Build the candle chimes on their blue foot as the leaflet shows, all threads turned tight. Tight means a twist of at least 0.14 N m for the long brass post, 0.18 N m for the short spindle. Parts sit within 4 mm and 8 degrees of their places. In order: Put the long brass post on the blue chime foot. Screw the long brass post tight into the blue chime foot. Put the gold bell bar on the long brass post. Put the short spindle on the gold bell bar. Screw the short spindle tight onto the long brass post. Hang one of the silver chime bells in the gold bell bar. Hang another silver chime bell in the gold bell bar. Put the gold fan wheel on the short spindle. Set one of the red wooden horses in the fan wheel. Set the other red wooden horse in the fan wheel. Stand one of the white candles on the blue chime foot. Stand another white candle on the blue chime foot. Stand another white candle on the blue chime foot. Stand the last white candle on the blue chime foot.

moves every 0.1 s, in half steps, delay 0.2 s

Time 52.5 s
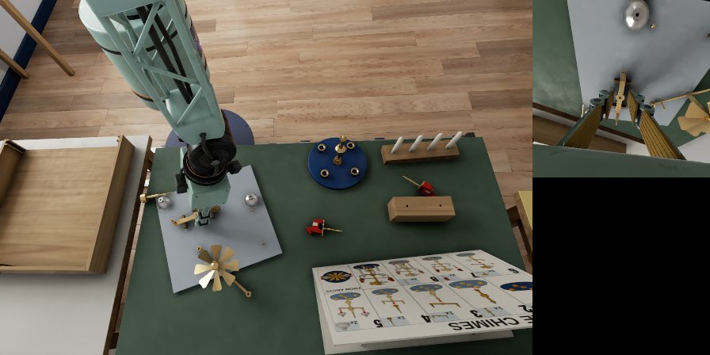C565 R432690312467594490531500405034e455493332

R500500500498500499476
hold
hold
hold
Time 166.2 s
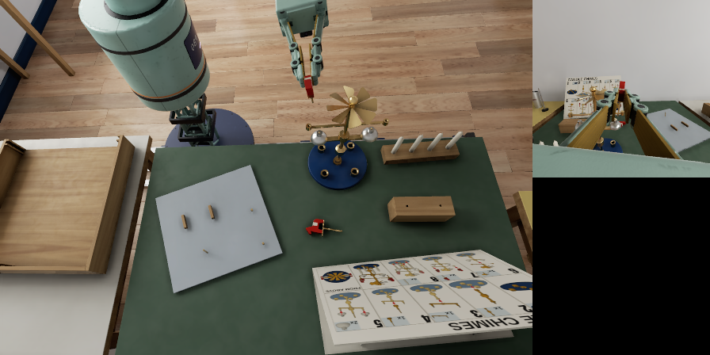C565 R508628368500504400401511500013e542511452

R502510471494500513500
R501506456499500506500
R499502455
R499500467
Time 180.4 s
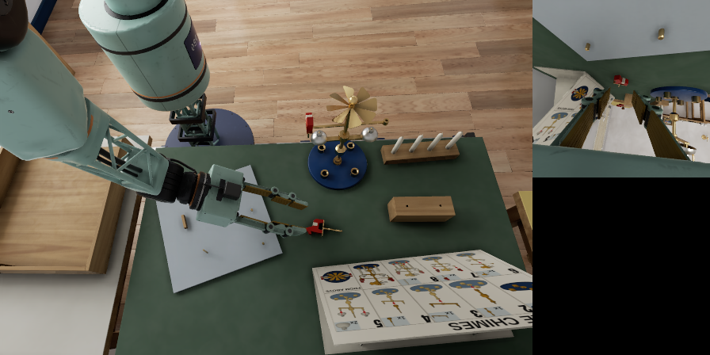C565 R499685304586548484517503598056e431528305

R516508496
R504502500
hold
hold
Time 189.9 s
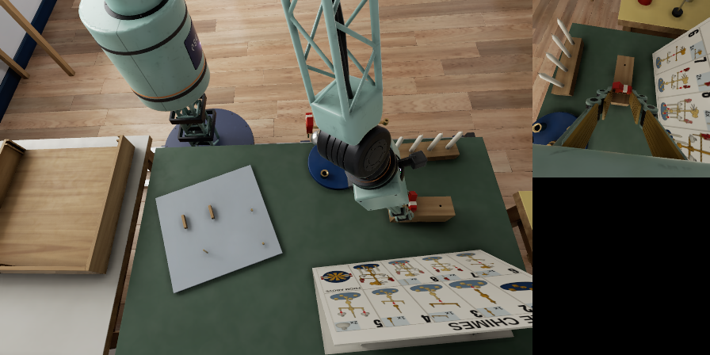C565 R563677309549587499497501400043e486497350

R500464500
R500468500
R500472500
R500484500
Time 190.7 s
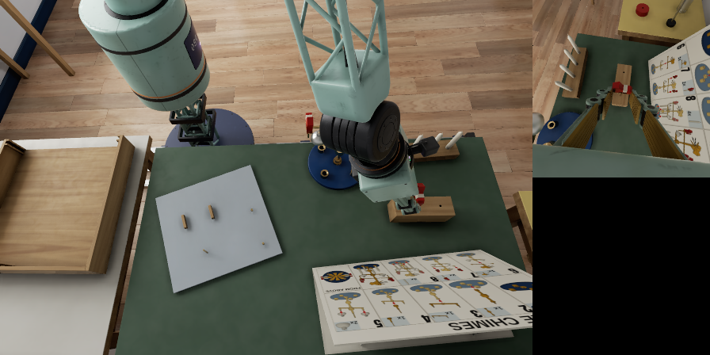C565 R563666309549587500497501400043e483489353

R501516498
R503520499
R500522500
R500528500
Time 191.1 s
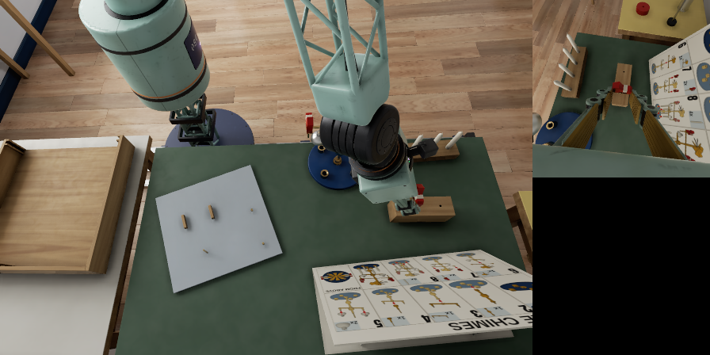C565 R563668309549587500497501400043e484491352

R500534500
R500534500
R500532500
R500528500
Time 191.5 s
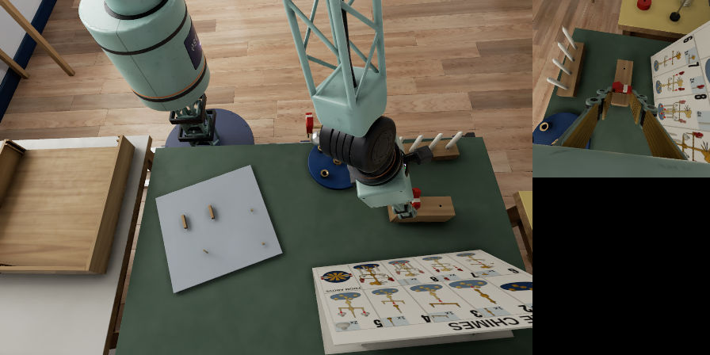C565 R563675309549587500497501400043e486497350

R500522500
R500520500
hold
hold
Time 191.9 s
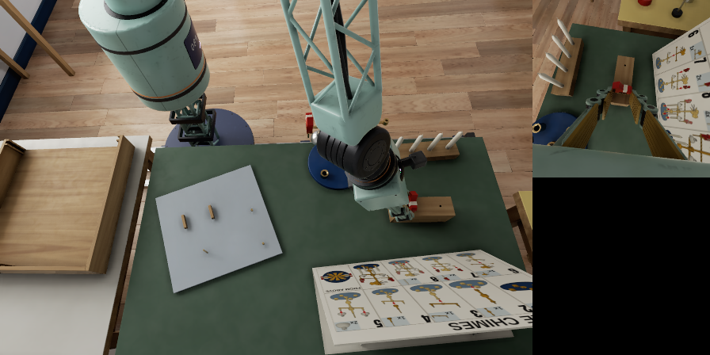C565 R563678309550587499497501400043e487499349

R502506501
R502492501
R500478500
R500464500
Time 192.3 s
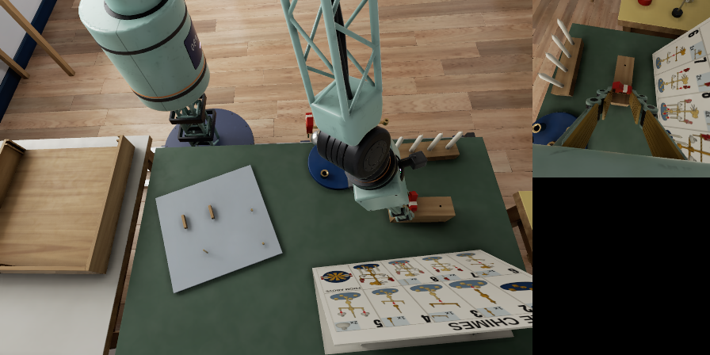C565 R563678309549587499497501400043e487498349

R500462500
R500464500
R500468500
R500472500
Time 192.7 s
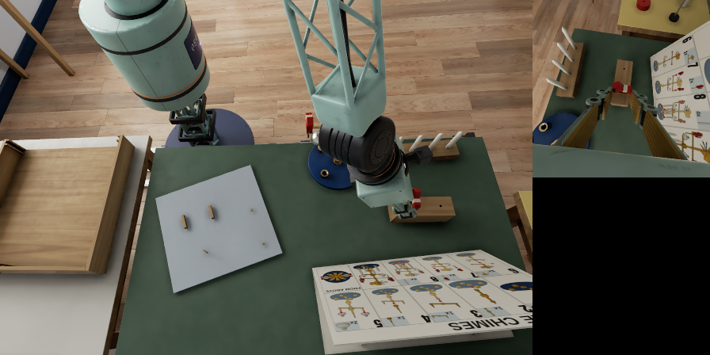C565 R563671309549587499497501400043e485492352

R500484500
hold
hold
hold
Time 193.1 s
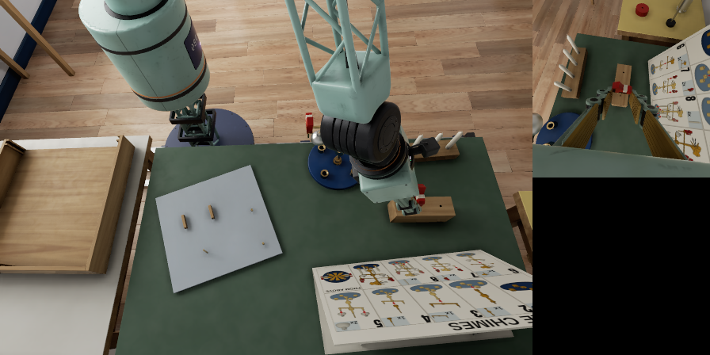C565 R563666309549587500497501400043e483489353

R498506499
R498514499501500498500
R500520500
R500524500
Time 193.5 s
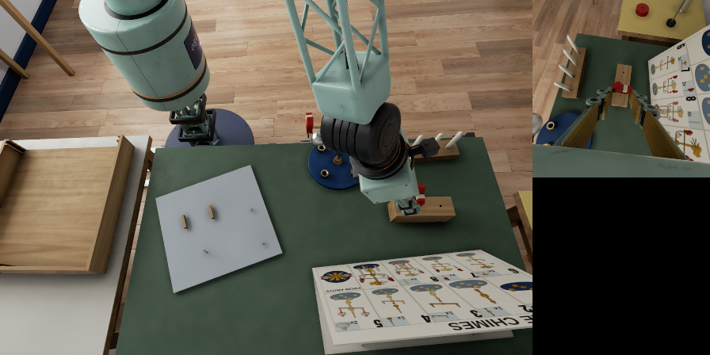C565 R563667309549587500497501400043e484491352

R500528500498500499500
R500532500
R500534500
R500534500
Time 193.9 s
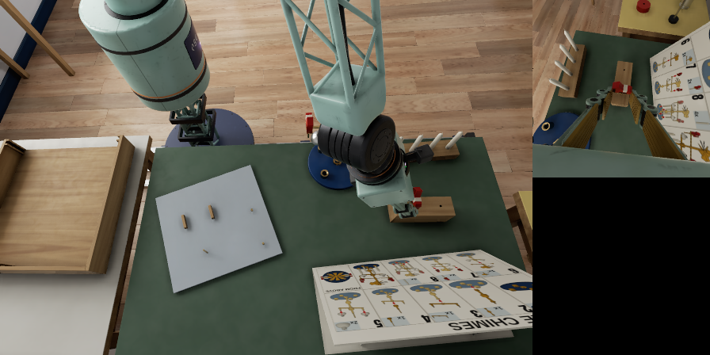C565 R563673309550587500497501400043e485495350

R500528500
R500520500
R500518500
hold
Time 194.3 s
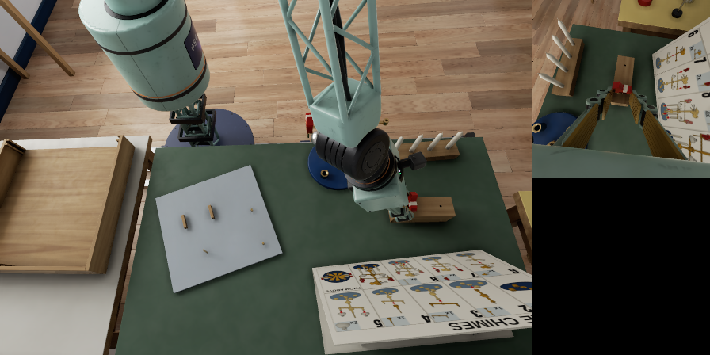C565 R563678309550586499497501400043e487499348

hold
R500506500
R500492500
R499478502
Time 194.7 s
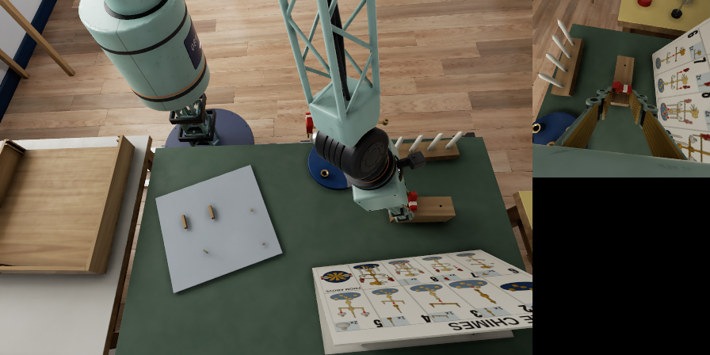C565 R563678309550586499497501400043e487498348

R500464500
R500462500
R502464501
R502468501
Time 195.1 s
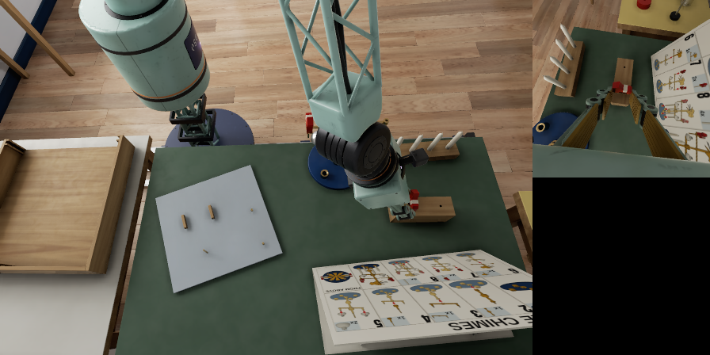C565 R563672309550587499497501400043e485494351

R500472500
R498484499
hold
hold
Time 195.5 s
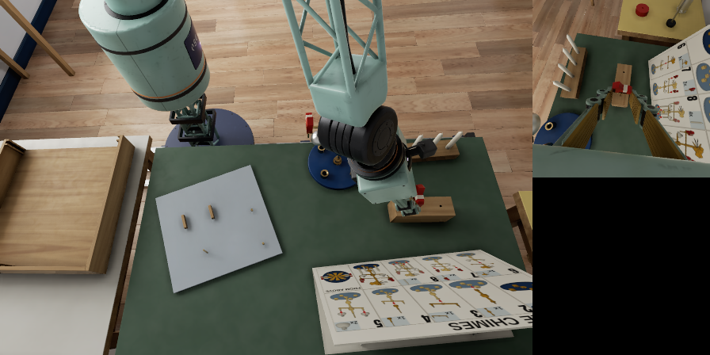C565 R563666309550587499497501400043e483489353

hold
R503508499
R503516499
R501524498
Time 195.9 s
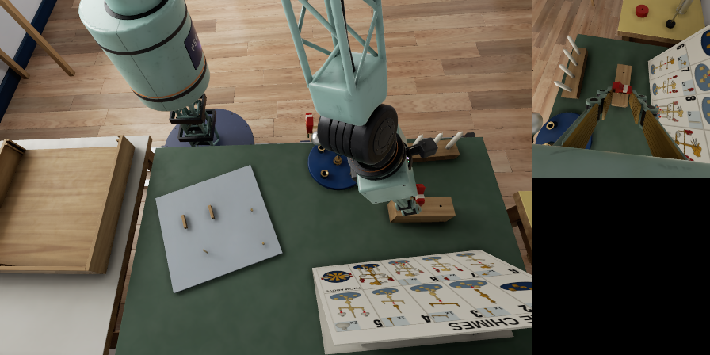C565 R563666309550587500497501400043e483490352

R500526500500500500500
R500530500
R500534500
R500530500
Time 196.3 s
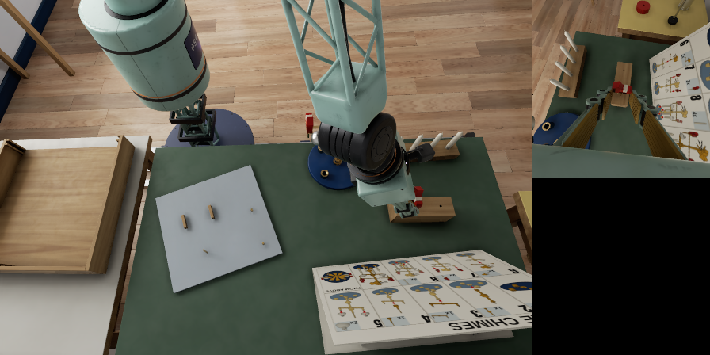C565 R563671308550587500497501400043e485494350

R500524500
hold
R500504500
hold
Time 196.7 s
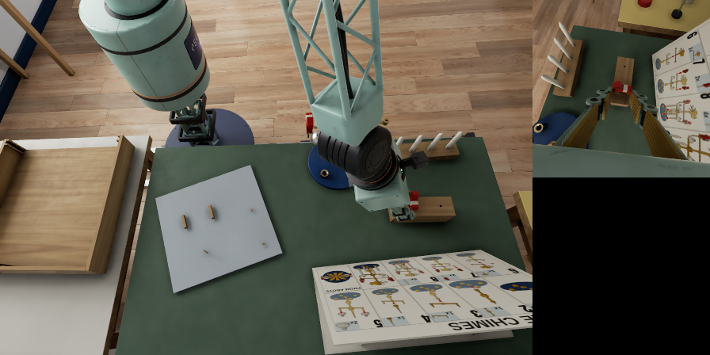C565 R563677309550587500497501400043e487498348

hold
R500500500500500500510
R500500500500500500509
hold
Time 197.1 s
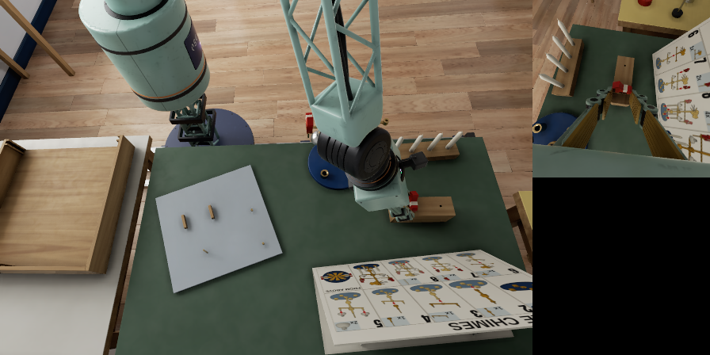C565 R563678309550587500497501400043e487498349

hold
hold
hold
R502498501500498507500
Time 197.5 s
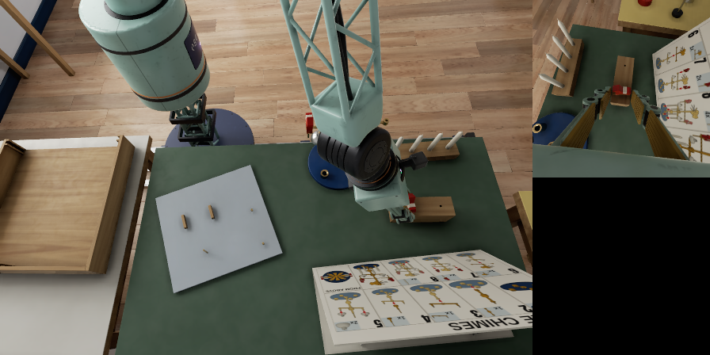C565 R563678309550587500497501400052e487498349

R503498502501498514500
R506498501500500516500
R505498499500500516500
R507498500500500516500
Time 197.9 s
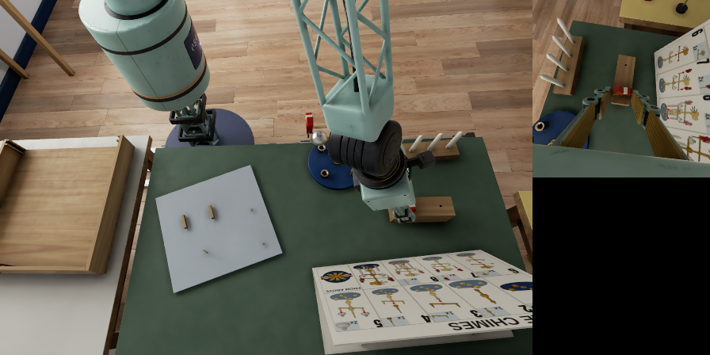C565 R564677309543590501498502400052e489498351

R507498500498500518500
R507500500498500518500
R506500501500498519500
R506502501499498521500
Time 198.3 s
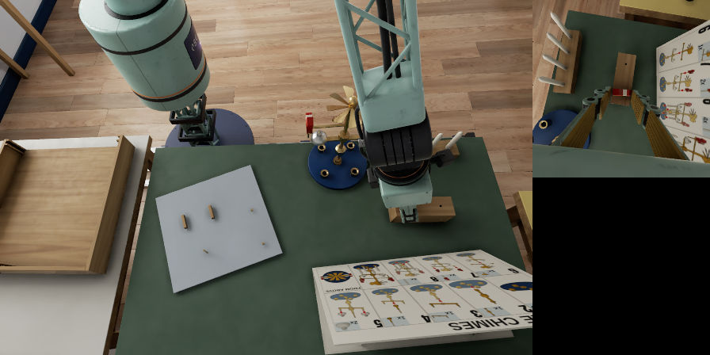C565 R565677309532595501498501400052e493498355

R505502499498500522500
R507504500499500525500
R508506498498498527500
R508506498499498525500
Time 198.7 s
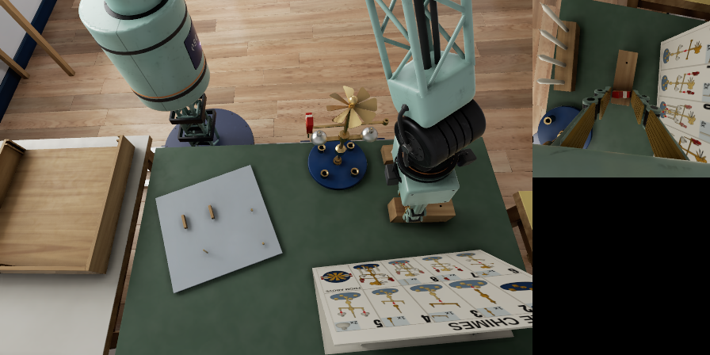C565 R566677309516599501499501400052e499502358

R506506501499500521500
R503504499498500515500
R502502501
hold
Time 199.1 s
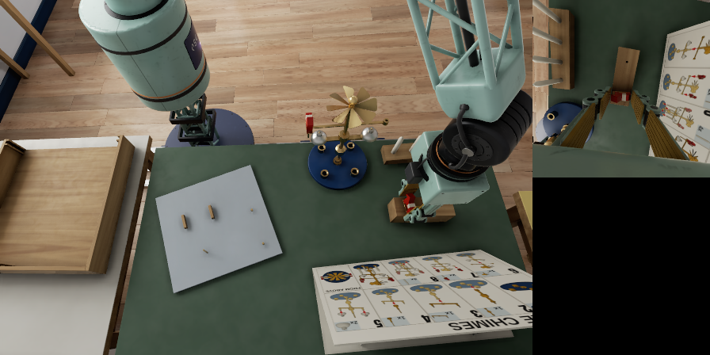C565 R568678308500600501500501400052e506508360

hold
hold
R500500500500500500480
hold
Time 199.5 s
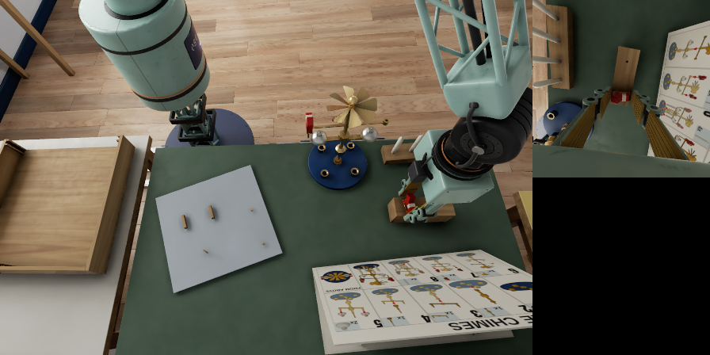C565 R568678308500600500500500400052e506508361

hold
hold
hold
hold
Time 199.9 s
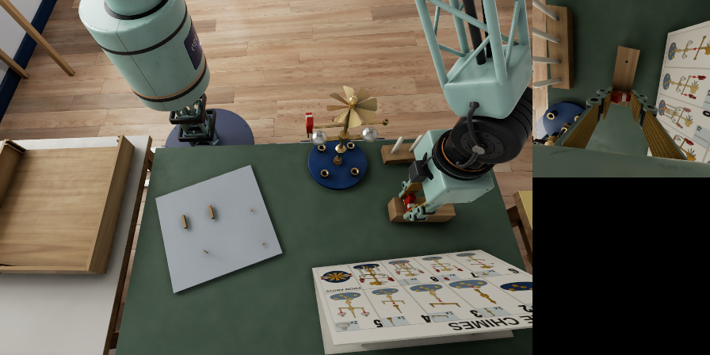C565 R568678308500600500500500400042e506508361

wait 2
R500482500
R500462500
R500440500
R500432500
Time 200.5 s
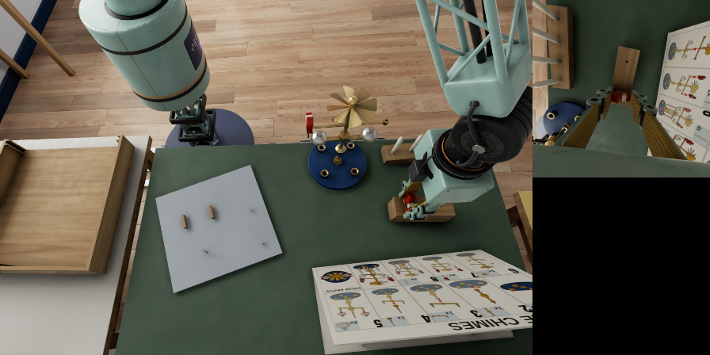C565 R568676308500600500500500400041e505505362

R498426503
R498424508
R491424523502502501500
R486424538
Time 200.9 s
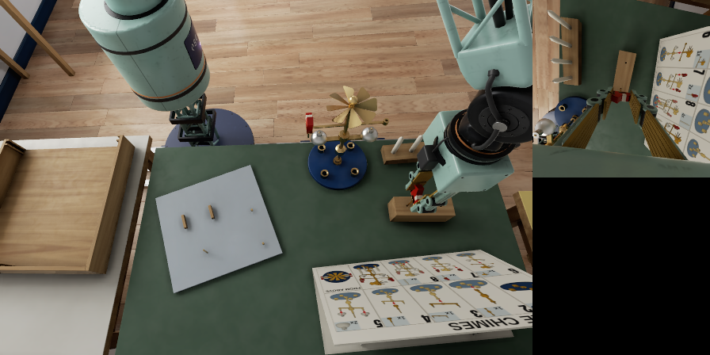C565 R568661309500600500500500400041e500494366

R479428557501504503500
R474432569
R472436572502504504500
R471436574
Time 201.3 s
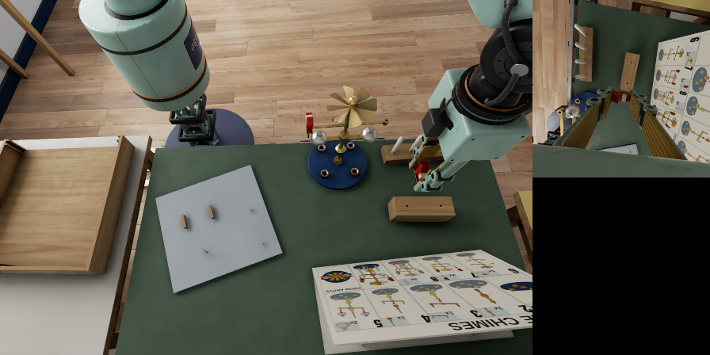C565 R564645319501600499498499400041e494479376

R471436574503504502500
R473436575503504502500
R474438573504504505500
R476448565504504505500
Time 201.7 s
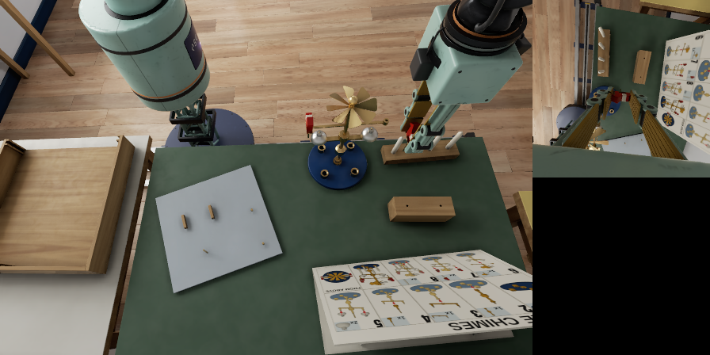C565 R558630335501600499495499400041e486464389

R481478550
R486506534503502502500
R495526516
R499528506
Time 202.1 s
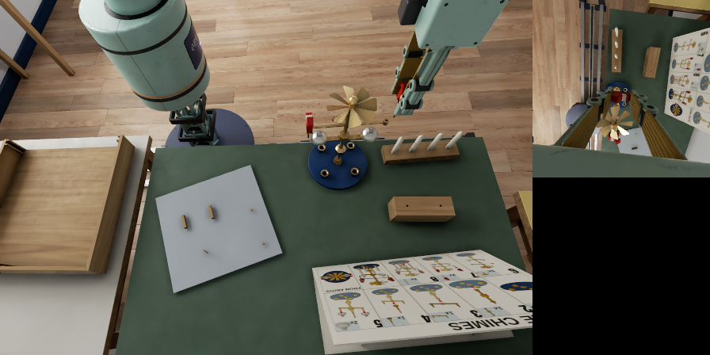C565 R553622347500600499493499400041e482457397

R500518500
hold
hold
hold
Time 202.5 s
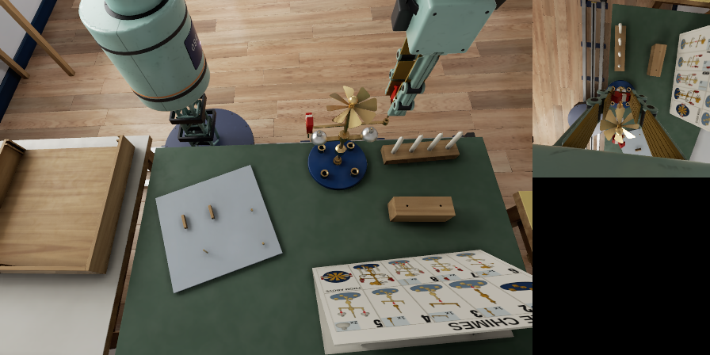C565 R553627349499600500492500400041e484459395

hold
R500502500498494499500
R500504500496488500500
R499506502496490500500
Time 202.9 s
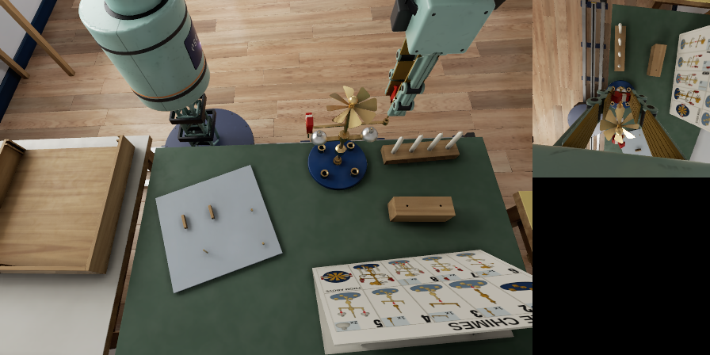C565 R553627349500600500492500400041e483459395

R499508502497492498500
R500514500
R500520500
R500528500
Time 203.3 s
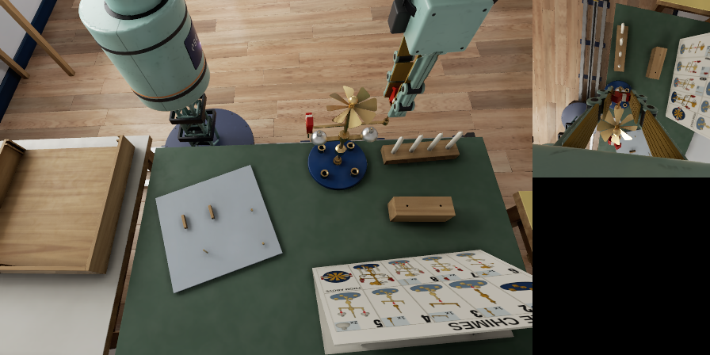C565 R552628349501600497500497400041e484459396

R500534500
R500536500
R500536500
R500530500
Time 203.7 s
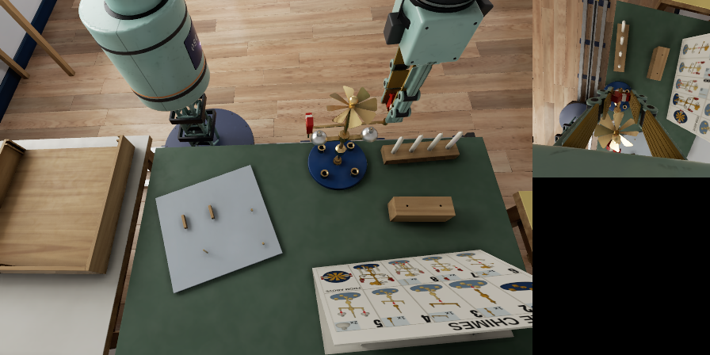C565 R552635349501600498500498400041e487462394

R500524500
R500512500
hold
hold
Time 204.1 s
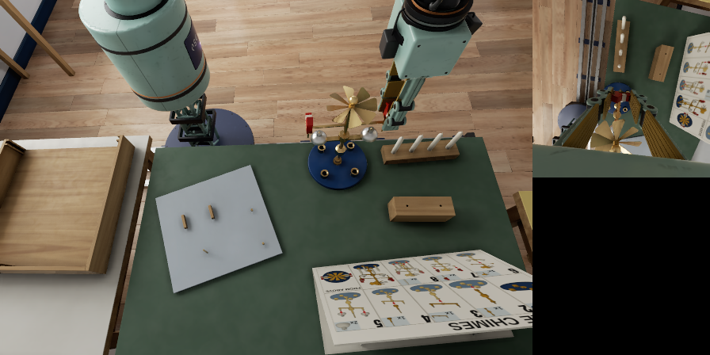C565 R552641349501600498500498400041e490465392

R500500500500500500510
hold
hold
hold
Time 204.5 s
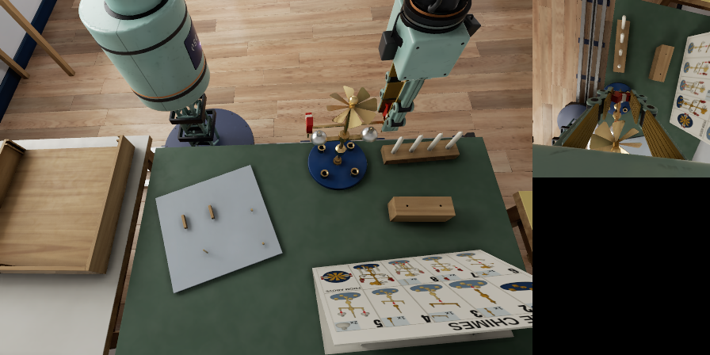C565 R552641349501600497500497400044e489465392

hold
hold
R500482500
R499462502
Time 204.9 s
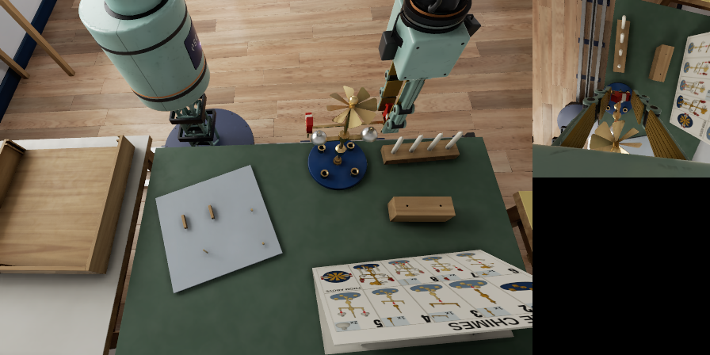C565 R552641349501600497500497400052e489465392

R499440502
R501432503
R512430503500500504500
R524440503501500510473
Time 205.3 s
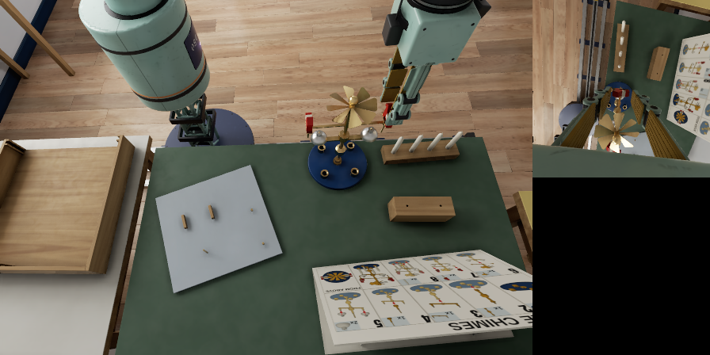C565 R552629349501600497500497400052e484459396

R538470502502500513500
R544506501501498517500
R548544501501498522500
R549572504500498526500
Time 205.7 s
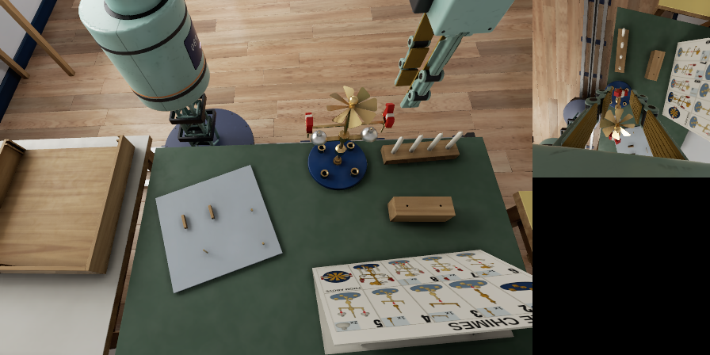C565 R559622350493600498501498400032e488461398

R546586505499500525500
R544588505499500525500
R539586505499498525500
R537586504500498523500
